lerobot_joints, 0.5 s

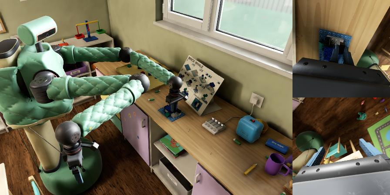R joints 94 13 78 124 81 97 43, 259 -764 958, 0 0 -100, 0 -100 0, 110. L joints 88 -7 -93 59 89 -86 -3, 845 -309 797, 0 0 -100, -94 -35 0, 14. Torso joints 515. Camera 420 -1374 1712, 18 79 -58, 97 -24 -3
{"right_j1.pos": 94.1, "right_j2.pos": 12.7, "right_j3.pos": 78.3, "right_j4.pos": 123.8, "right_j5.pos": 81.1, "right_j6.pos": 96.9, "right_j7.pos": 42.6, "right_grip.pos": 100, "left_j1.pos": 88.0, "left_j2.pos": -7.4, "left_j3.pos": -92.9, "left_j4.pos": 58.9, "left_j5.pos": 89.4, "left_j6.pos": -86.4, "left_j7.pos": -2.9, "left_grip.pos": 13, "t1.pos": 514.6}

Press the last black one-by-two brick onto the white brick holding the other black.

{"right_j1.pos": 94.1, "right_j2.pos": 12.7, "right_j3.pos": 78.3, "right_j4.pos": 123.8, "right_j5.pos": 81.1, "right_j6.pos": 96.9, "right_j7.pos": 42.6, "right_grip.pos": 100, "left_j1.pos": 88.0, "left_j2.pos": -7.2, "left_j3.pos": -92.9, "left_j4.pos": 59.0, "left_j5.pos": 89.3, "left_j6.pos": -86.4, "left_j7.pos": -2.9, "left_grip.pos": 0, "t1.pos": 514.6}
